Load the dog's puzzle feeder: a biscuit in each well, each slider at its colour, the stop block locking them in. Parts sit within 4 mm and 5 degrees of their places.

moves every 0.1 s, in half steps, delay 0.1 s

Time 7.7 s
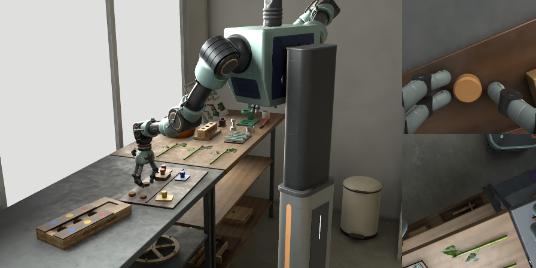C516 R571616772500600500428500430126t500425646i512574647m488574647e632507763 L437683718499600500571500570038t500528645i512473646m488473646e483598659

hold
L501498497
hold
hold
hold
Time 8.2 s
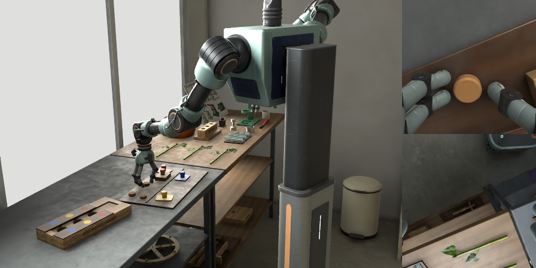C516 R571616772500600500428500430126t500425646i512574647m488574647e632507763 L437683718500600500571500570038t500528645i512473646m488473646e484598659

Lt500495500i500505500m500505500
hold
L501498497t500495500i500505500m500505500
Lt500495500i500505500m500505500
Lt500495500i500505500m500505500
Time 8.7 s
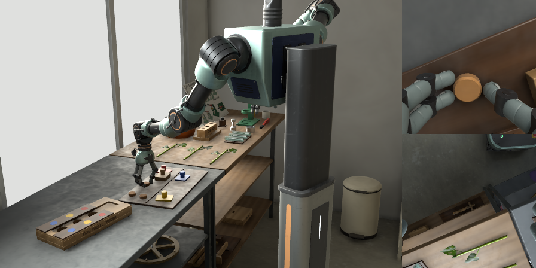C516 R571616772500600500428500430126t500425646i512574647m488574647e632507763 L437683718500600500571500570027t500522645i512479647m488478646e484598659

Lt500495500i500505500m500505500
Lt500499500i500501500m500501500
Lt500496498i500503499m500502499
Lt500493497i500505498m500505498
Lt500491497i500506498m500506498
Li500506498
